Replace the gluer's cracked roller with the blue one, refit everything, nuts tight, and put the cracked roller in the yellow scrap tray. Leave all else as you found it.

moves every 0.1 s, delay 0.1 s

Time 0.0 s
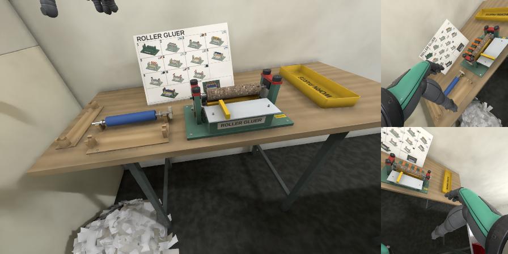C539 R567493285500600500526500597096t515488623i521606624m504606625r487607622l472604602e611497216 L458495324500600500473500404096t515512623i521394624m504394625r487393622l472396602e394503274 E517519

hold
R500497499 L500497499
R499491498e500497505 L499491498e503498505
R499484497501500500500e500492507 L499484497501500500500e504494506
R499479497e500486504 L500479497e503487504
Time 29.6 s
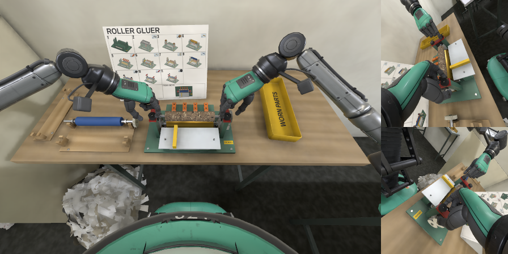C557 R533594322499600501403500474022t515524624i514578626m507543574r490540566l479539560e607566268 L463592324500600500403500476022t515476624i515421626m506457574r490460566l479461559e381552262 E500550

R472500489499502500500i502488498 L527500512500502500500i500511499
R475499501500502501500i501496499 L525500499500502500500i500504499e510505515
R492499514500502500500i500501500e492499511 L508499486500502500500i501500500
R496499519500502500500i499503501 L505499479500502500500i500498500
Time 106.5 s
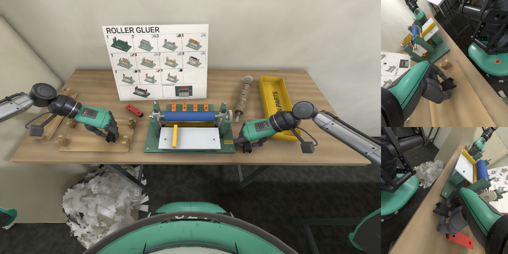C557 R553627312500600500400500499017t517524607i517569608m506543574r490540566l479539559e617566244 L421621320500600500400500500017t515475624i515431625m506457574r490460566l479461560e375550247 E500550

Rt501503500i501495500 Lt500496500i500505500
Rt500502500i500495500 Lt500496500i500505500
Ri500498500 Lt500499500i500501500
Rt500499499i500499499 Lt500497499i500504499l500500499
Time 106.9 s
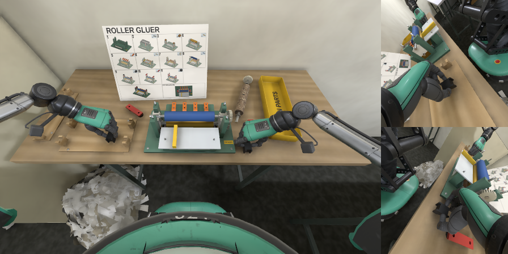C557 R553627312500600500400500499012t517527607i518565608m506543574r490540566l479539559e617566244 L421621320500600500400500500012t515472625i515434626m506457574r490460566l479461560e375550247 E500550

Rt500502498i501497498m500500498r500500498l500500498 Lt501492498i501508498m500500497r500500498l500500498
R500499500t500504498i501494497m500500497r500500497 L500499500t501489497i501511497r500500497l501500497
R500492500i501495498m500500497l501500497 L501491500m500500497r500500497
R498484500t501505499i501493498m500500497r500500497 L504482501t501488497i502512497m500500497r500500497l501499497
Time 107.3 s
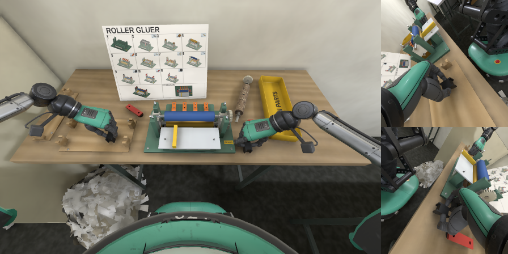C557 R553626311500600500400500499011t517527606i518565607m506543571r490540563l479540557e618566244 L421620320500600500400500500010t515471624i515435625m506457571r490460563l479461557e375549247 E500550

R492473500m500500497r500500497l501501498 L516473504m500500497r500500497
R484465500t500505498m500500497l500500498 L529468507m500500497r500500497l500500498e502497509
R479462502m500500497r500500497l500500498 L537466509i501511497m500500497r500500497l500500498
R477461505 L539467509
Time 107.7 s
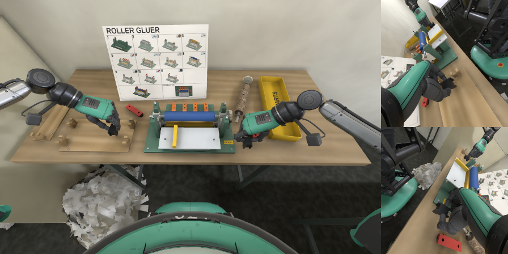C557 R548615312500600500400500499011t518528607i518564608m506543568r490540561l479540555e618564246 L429609323500600500400500500010t515471624i516435625m506456568r490460560l479460555e375548249 E500550

R477462509m500500497r500501497l500501498 L540467508m500500497r500499497l500499498
R478463515 L539467509
R479466522m500500497l500501498 L539467509500500499500
R481468528500501501500m500501498r499501498l500501498 L539467509m500499498r499499499l500499499
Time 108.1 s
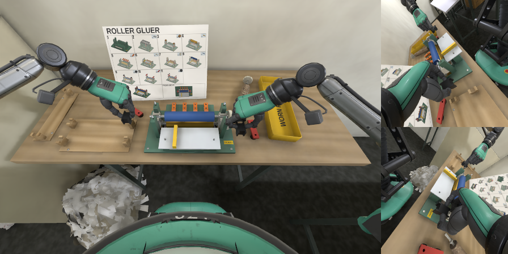C557 R537597318501600500400501499011t518528607i518564608m506543565r490541558l479541552e612567259 L448594327500600500400500500010t515471624i515435625m506456565r490459557l479459552e380552260 E500550

R481472531 L540468509
R482478531 L539474509e518501529
R486500524m500501499r500502499 L531497507r500499499l500499499
R491519515 L521518504
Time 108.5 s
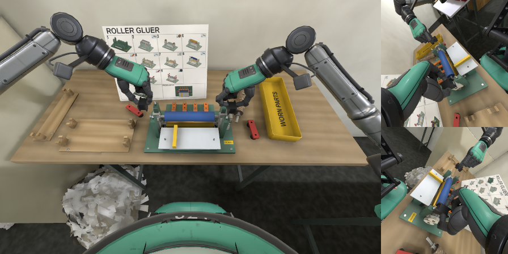C557 R530590331500600500400500499012t518528607i518564608m506544563r490542556l478542551e602569272 L464585331500600500400500500011t515471624i515435625m506455563r490458556l478458551e387553271 E500550

R496518506 L511518501
R499507501
hold
hold
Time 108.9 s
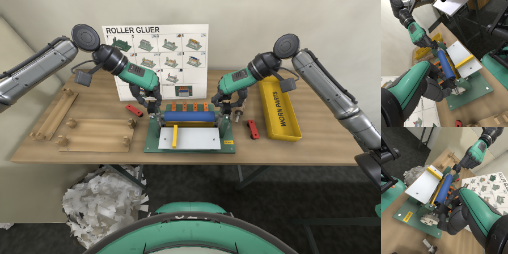C557 R529595332500600500400500499012t518528607i518564608m506545562r490543556l478542551e601570272 L467589331500600500400500500011t515471624i515435625m506455563r490458556l478458551e389555272 E500550

R500502500499500500500 L500503500500499499500
R500505501497500499500 L501507500500499498500
R500505500 L501506500500499498500
R501504500 L500504500
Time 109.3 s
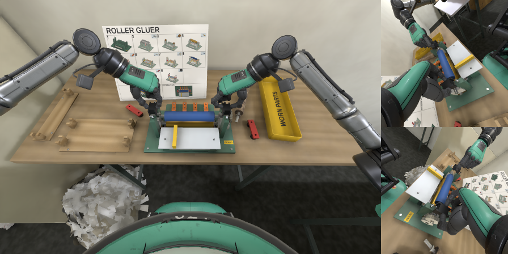C557 R529596332501600498400501499012t518528607i518564608m506545562r490543556l478542551e600570272 L467591331502600500400502499011t515471624i515435625m506455563r490458556l478458551e389556271 E500550

R501504499 L500504500
R500505500 L500505499
R500507500 L500508499
R500509500 L499511500
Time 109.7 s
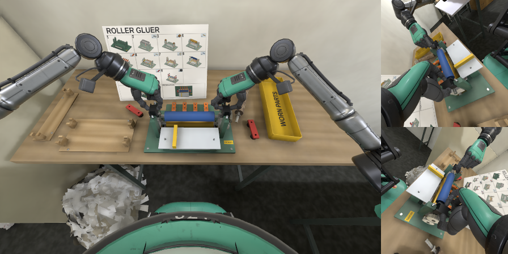C557 R529599332501600498400501499012t518528607i518565608m506545562r490543556l478542551e600571272 L467594331503600500400503499011t515471624i515435625m506455563r490458556l478458551e389557270 E500550

R500510500 L500512500
R500509500 L500511500
R500505500 L500507499
hold
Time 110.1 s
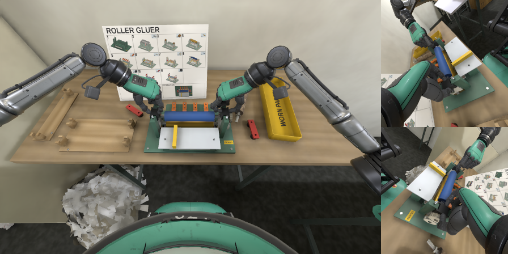C557 R529602332501600498400501499012t518528606i518565608m506545562r490543556l478542551e600572271 L467598331503600500400503499011t515471624i515435625m506455563r490458556l478458551e389558270 E500550

R500501499
hold
R500501500
Rt500504498i501494497 Lt500491498i501508498
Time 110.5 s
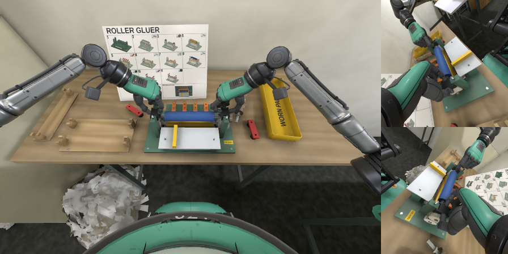C557 R529602332501600498400501499012t518528606i518565608m506545562r490543556l478542551e600572271 L467598331503600500400503499011t515471624i515435625m506455563r490458556l478458551e389558270 E500550

R500500500t500501499i500498499 L500500500t500497499i500503499
Rt500499500i500501500 L500499501t500501500i500499500
Rt500498500i500501500 Lt500501500i500499500
R500499500t500497500i500502500 L500499500t500502500i500498500
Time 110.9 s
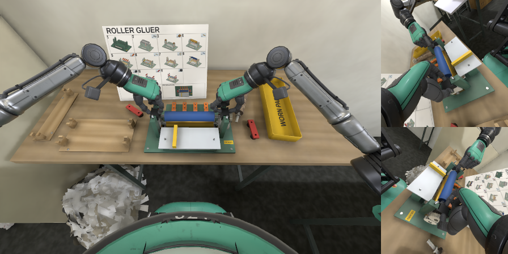C557 R529602332501600498400501499013t517527606i518566608m506545562r490543556l478542551e600572271 L467598331503600500400503499013t515473624i515434625m506455563r490458556l478458551e389558270 E500550

Rt500497501i500502500 Lt500502500i500498500
R500496500t499494501i499506500m500499502r500499501l500499501 L500496500t500506500i500494500m500500502r500501502l500501501
R500484500t499495500i499507499m500499506r500499502 L500488500t500511500i500490500m500501506r500503503l501502504
R500470500i499505499r500498506l501498505 L500480500t500511500i500490500m500500506r500501506l500501503
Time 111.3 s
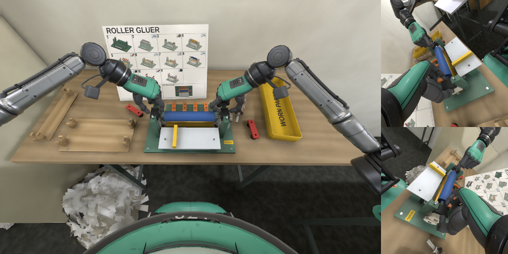C557 R529601332501600497400501499020t517522607i517570608m506544564r490542556l478541551e600572271 L467597331503600500400503499019t515477624i515429626m506456564r490458557l478458551e389558270 E500550

R500464499m500500506r500499504l501499504 L500476500m500500506r500501504l501502505
R500466499m500500506r500497504l501498504 L500478500m500500506r500500503l500500503
R500479500r500498503l500499504 L500486500r500500502l500500503
Rm500500503r500499503l500500504 L500495499r500500502l500500502
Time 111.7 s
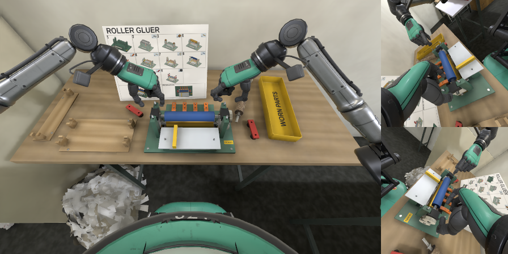C557 R529586332501600498400501500023t517520606i516574607m506544573r490539562l479539557e600568275 L467587331503600500400503499032t514486624i515421625m506456573r490460562l478460557e389555271 E500550

Rr500500502 Lr500500502
Rm500500501r500500502 Lr500500502
Rr500500501 Lr500500502l501500501
Rt500498504i499503506 Lr500500502
Rt502490513i498513514
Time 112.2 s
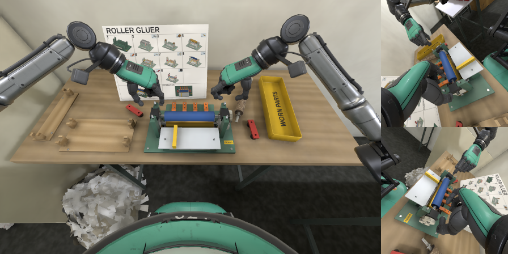C557 R529586332501600498400501499024t517520606i516574608m506544574r490539565l478539560e600568275 L467587331503600500400503499032t514486624i515421625m506456574r490460565l479460559e389555271 E500550

Rt500479517i498524516r500501501 Ll500501501
Rt500472512i500526509
Rt499478504
Rt498488499i501507499
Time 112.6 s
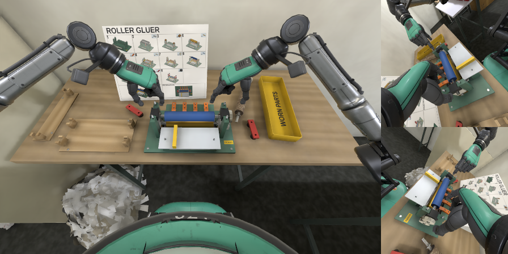C557 R529586332501600498400501499067t517492624i515604624m506544574r490540566l478539560e600568275 L467587331503600500400503499032t514486624i515421625m506456574r490460566l479461560e389555271 E500550

hold
hold
R506497500t499507501i500497501 L499490501500495500500t500497500i500503500
R513496499500499501500t500513502i500492502 L498481502500491500500
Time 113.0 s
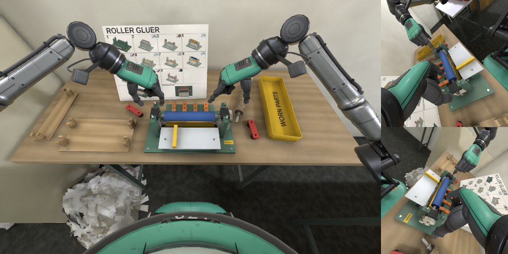C557 R530586332501600498400501499070t515490623i515605624m506544574r490540566l478539560e600567275 L467586331503600500400503496032t515486624i515422625m506456574r490460566l479461560e388555271 E500550

R518501498t500515501i500489502 L496482503500489500500t501492499i501507499m500500499r500500498l500500498
R520508498t500512500i500488501 L494489504500488500500t501500500i500501500m500500501r500499500l501500500
R520511499t500510500i500489500 L492498506500488500500t500496500i500504500m500501500
R519511499t500511500i500491500 L490506508500489500500t500501500i500498500m500500501r500500501l500500501
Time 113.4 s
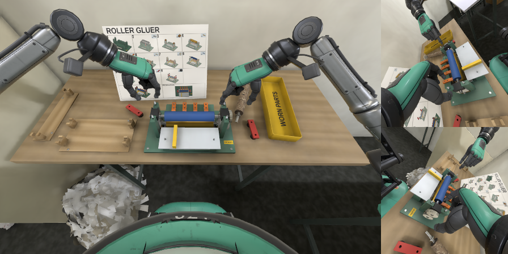C557 R538588332500600498400500499045t515506625i515590626m506544574r490540566l478539560e604567271 L464581333502600501402503479026t515482624i515426625m506457574r490459566l479461559e386552269 E500550

R519511499501499500500t500507500i500491500 L486514510500489500500i500499500e493497491
R520511499t500504500i500490500e511496488 L485518511500489500500t500501500
R520511499t500503500i500491500 L484520512501489500500
R520511499i500496500 L485522512501489500500
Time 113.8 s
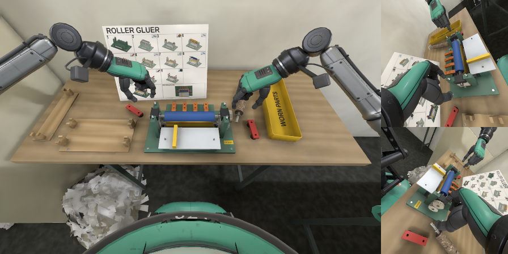C557 R546593332499600499400499498032t515514625i515578626m506544574r490540566l478539560e609566266 L458588338503600501407503463026t515482624i515425625m506456574r490460566l478461560e383552265 E500550

R519512499500499501500i500497500 L484523512500489500500
R519513499t500503500 L484522512500488500500
R518514499i500495499 L484522512500488500500
R517515499t500507499i500491498m500500498r500500498l501500498 L485522511501489500500
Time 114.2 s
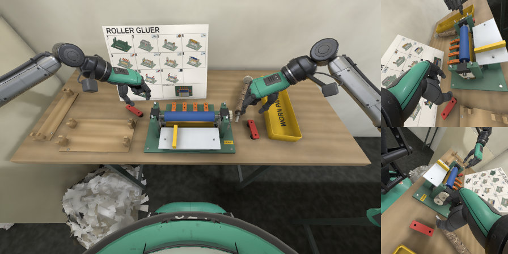C557 R554599331498600499400498497027t515517625i515575626m506544574r490540566l478539560e611566261 L452598343503600501415503448026t515482624i515425625m506456574r490460566l478461560e382554262 E500550

R515517499500499500500t500501500i500500499m500499500r500500501l501500500 L484521512501489500500
R514518499501499500500m500500501r500500501 L484522512500489500500
R512518499i500505501l500500501 L484522512500489500500
R509517500 L485522512500489500500
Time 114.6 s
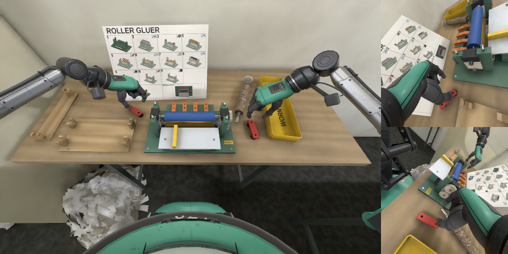C557 R560607331498600499400498496026t515518625i515575625m506544574r490540566l479539560e613566258 L445608348503600502424503435026t515482624i515425625m506456574r490460566l478461560e382556261 E500550

R506516500500499501500 L485521512501489500500
R505517499 L485522512501488500500
R504518499 L485522512501488500500
R503518500501500500500 L486520511500490501500
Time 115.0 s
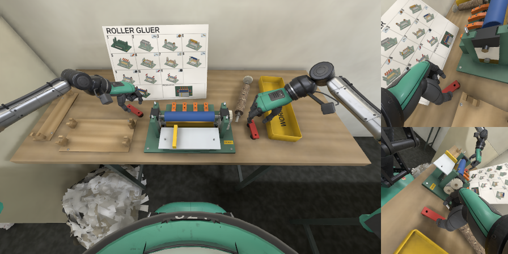C557 R563614331497600499400497495027t515518625i515576625m506544574r490540566l479539560e612568257 L438617354503600503437504423026t515482624i515425625m506456574r490460566l478461560e383558260 E500550

R502518500 L490512506500494501500
R502517500 L496504502
R500510500
hold
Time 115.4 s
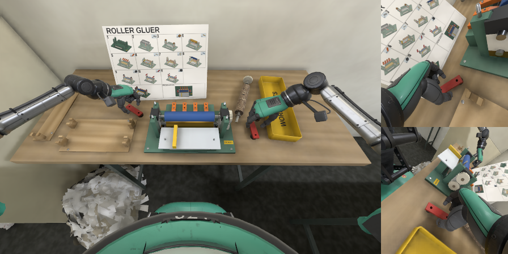C557 R563621331497600500400497495027t515518625i515576625m506544574r490540566l479539560e611570256 L436620356502600503441503419026t515482624i515425625m506456574r490460566l478461560e384559261 E500550

hold
hold
R501503500t500502500i500498500 L500503500i500501500
R501507499t500507499i500495499m500500499r500500499l500500499 L500506500t500495500i500505500m500500499r500500499l501500499
R500509499t500504500i500498500m500500499r499500500l500499500 L500508499500499500500t500498500i500502500m499500500r499500500l501500500
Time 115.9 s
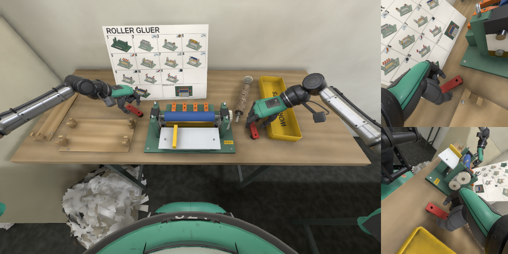C557 R563621331497600500400497495026t515518625i515575625m506544574r490540566l479539560e611570256 L436621356502600503441503419026t515482624i515425625m506456574r490460566l478461560e384560261 E500550

R500508500t500502500i500498500l500499500 L499508499t500498500i500502500m499500500r499500500
R500505500t500505499i500495499m500500499r500500499l500500499 Lt500494499i500506499m500500499r500500499l500500499
Rt500501500i500499500m500500501r501500500l500501500 L500502500t500500501i500501500m501500500r501500500l500499500
Rt500505499i500496499m501500500r500500499l500501499 Lt500496499i500505499m501500499r501500499l500500499
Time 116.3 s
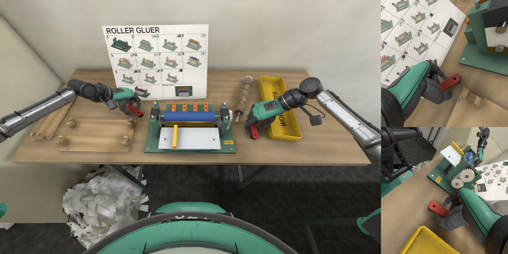C557 R563625331497600500400497495019t515523624i515572625m506544573r490540566l479539559e610571256 L435624355502600503442503419020t515478624i515429625m506456574r489460566l479461559e384561260 E500550

Rt500497501i500501501m500500501r500500501l500500501 Lt500502500i500498500m500500501r500500501l500500501
Rt500501500i500499500 Lt500498500i500501500
Rt500503501i500498501 Lt500498501i500502501
Rt500505500i500496500
Rt500505500i500496500 Lt500496500i500504500
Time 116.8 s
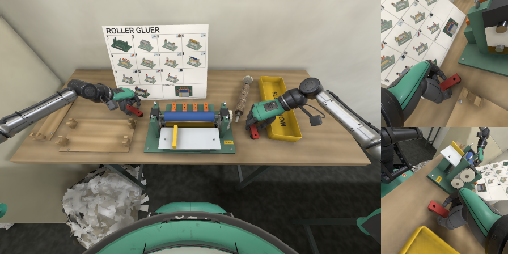C557 R563625331497600500400497495015t515527625i516569625m506543574r490540566l478539560e610571256 L436624355502600503442503419016t515475624i516431626m506457574r490460566l478461560e384561261 E500550

Rt500505500i500495500 Lt500495500i500506500
Rt500504500i500495500 Lt500495500
Rt500502499i500498499 Lt500496500i499500500
Rt501508497i501492497m500500498r500501498l501500498 Lt500496499i500505499r500500499
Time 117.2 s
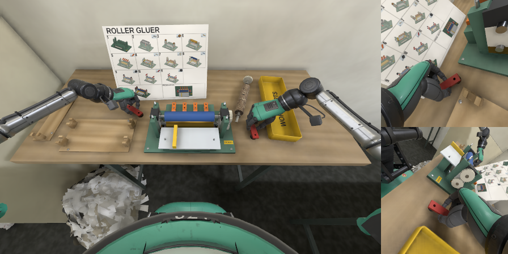C557 R563625331497600500400497495010t515530625i515566626m506543574r490540566l478539560e610571256 L436624355502600503442503419011t515471625i516435626m506457574r490460566l478461560e384561261 E500550

Rt501515495i502486495m500500497r500500497 Lt501490497i502512496m500500497r500500497l501500498
Rt501517494i502484495m500500497r500500497l501501497 Lt501485495i503519494
R500498500t501516495m500500497r500500497 L500498500t501483495m500500497r500500497l501500497
R500493500m500500497r500500497l501500497 L500491500500503500500t501482494m500500497r500500497l501500497
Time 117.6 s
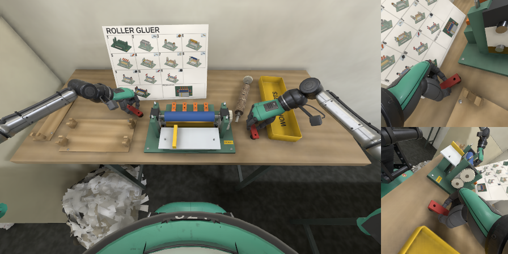C557 R563625331497600500400497495008t515531624i516565625m506544571r490540564l479539558e610571256 L436624355502600503442503419009t515470624i516437625m506456572r490460564l479461558e384561260 E500550

R500487500m500500497r500500497l500500498 L500483500500506500500m500500497r500500497
R499480499m500500497r500500497l500500498 L501477499500511500500m500500497r500500497l500500498
R497476499500501501500m500500497r500500497l500500498 L504474497500515500500i503518494m500500497r500500497l500500498
R494474500 L508472494500517499500
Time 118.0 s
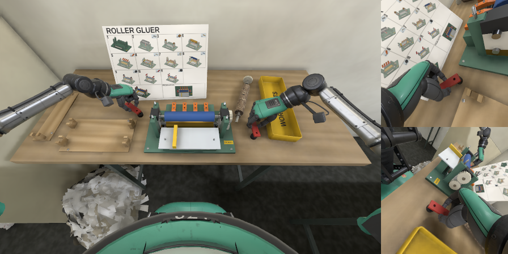C557 R563620331497600500400497495008t515531624i515565625m506544568r490540560l479540555e611570256 L436618355502600503435503424008t515470624i515436625m506456569r490460561l479461555e384559261 E500550

R489473500500501500500m500500497r500501498l500501498 L513471490500517499500t502483495m500500497r500499497l500499498e498490505
R482471500 L519469485500517500500
R476470500 L525469480499517500500m500500497l500499498
R471470500500501501500m500501498r499501499l500501499 L529470477499517500500
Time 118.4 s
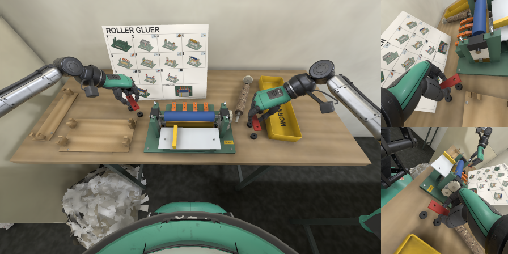C557 R559608331497600500400497496008t515531624i515565625m506544564r490541558l479541552e612568257 L441606351503600503418504443009t515470624i516437626m506456565r490460558l479460553e383555262 E500550

R468472500e494498514 L530471476500517500500m500499498r500499499l500499499
R468473500 L531471477500517499500
R468473500500501500500r500501499 L531471477499517499500
R468473500 L530473477499518500500i502517494r499498499l500499499
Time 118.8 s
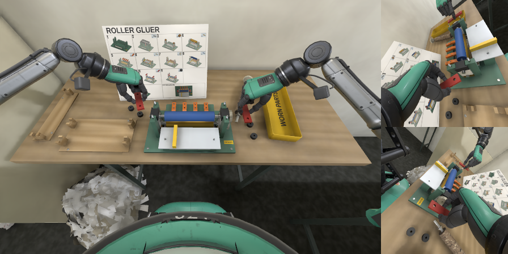C557 R546596331496600500400496497008t515531624i515565625m506545562r490542557l478542552e609567263 L454594341503600502406504466009t515470624i516437626m506455563r490459556l478459551e383553265 E500550

R468476500 L529477478499518500500
R472489500500501501500 L521492484500517500500
R478503500 L513508490500516500500
R488506500 L506511495499510499500
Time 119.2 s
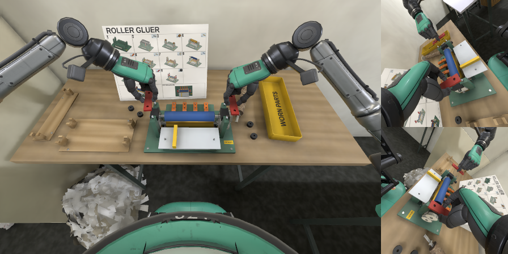C557 R531588331496600500400496499008t515531624i515565625m506545562r490542556l478542551e603568271 L466586332503600501400503494009t515470624i516437625m506455563r490457556l478458551e388555271 E500550

hold
hold
hold
hold
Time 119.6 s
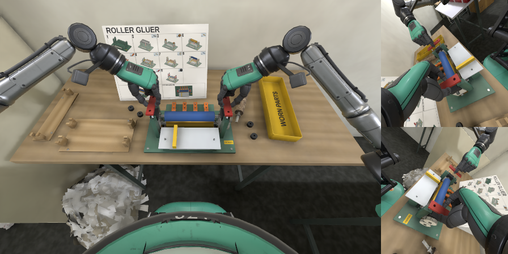C557 R529589331496600500400496499008t515531624i515565625m506545562r490542556l478542551e602569271 L467588331504600500400504500009t515470624i516437625m506455563r490457556l478458551e389555271 E500550

hold
R500503499500500498500 L500502500501500501500
R500506499500500497500 L501504499502499501500
R500505499 L501505498502499501500
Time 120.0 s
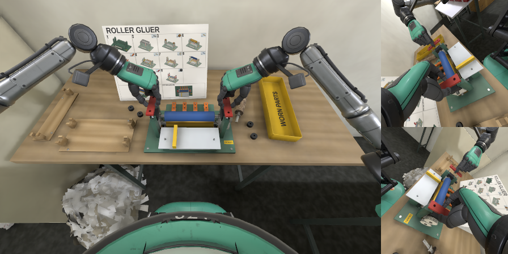C557 R529591331498600500400498499008t515531624i515565625m506545562r490542556l478542551e602569271 L467589331503600501400503500009t515470624i516437625m506455563r490457556l478458551e388556271 E500550

R500504499 L501505499502499501500
R501503499 L501504499
R502501500 L500503499
R501500501 L501502500
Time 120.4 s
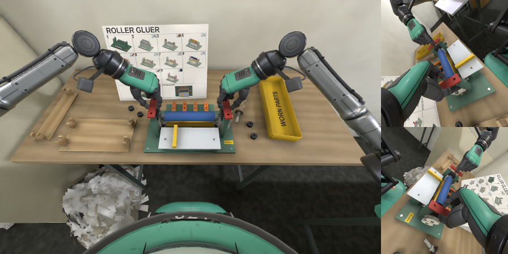C557 R530592331498600500400498499008t515531624i515565625m506545562r490542556l478542551e602569271 L467591331502600503400502499009t515470624i516437625m506455563r490457556l478458551e388556270 E500550

R499500501 L501502500
L501501501
R499500499 L499500501
R500500498 L498499500
